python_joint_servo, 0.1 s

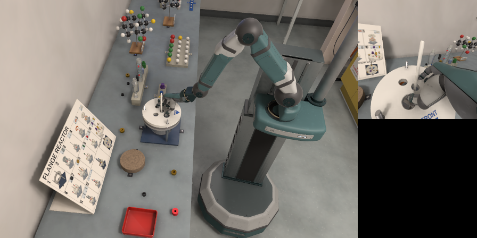R joints 91 36 126 -31 47, 88 -544 147, 43 -33 -84, -59 -81 2, 23, tips 17 27 123, 15 86 123, 7 45 62. Torso joints 700. Base. Camera 1023 -317 1173, -66 -10 -74, -21 98 5
arm.servo_j([1.584, 0.627, 2.198, -0.535, 0.815])
arm.gripper.move(0.023)
arm.move_thumb(0.017, 0.027, 0.123)
arm.move_index(0.015, 0.086, 0.123)
arm.move_middle(0.007, 0.045, 0.062)
torso.move(0.700)
base.move(0.000, 0.000, 0.000)

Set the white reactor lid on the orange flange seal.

arm.servo_j([1.587, 0.625, 2.199, -0.534, 0.816])
arm.gripper.move(0.010)
arm.move_thumb(0.018, 0.040, 0.120)
arm.move_index(0.016, 0.068, 0.122)
